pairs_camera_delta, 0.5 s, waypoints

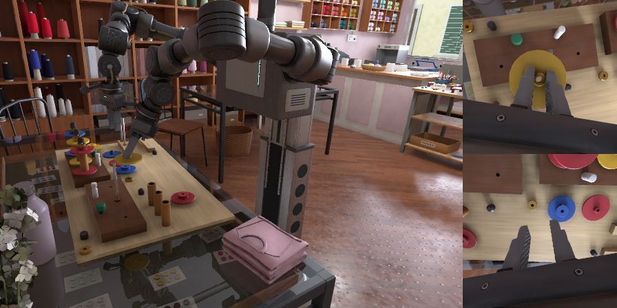R -408 -97 1117, -4 93 36, -72 -28 64, 28. L -302 -4 929, -50 83 25, -15 -36 92, 16. Base. Camera 548, 4 -93 -36

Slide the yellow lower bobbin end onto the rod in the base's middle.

R: position x=-32 y=-41 z=+120 rotation rx=+0.3 ry=+3.4 rz=+1.4 | L: position x=-47 y=+0 z=+3 rotation rx=-0.2 ry=-0.1 rz=+0.3 grip=-16 | base forward=+0 left=+0 turn_left=+0.0
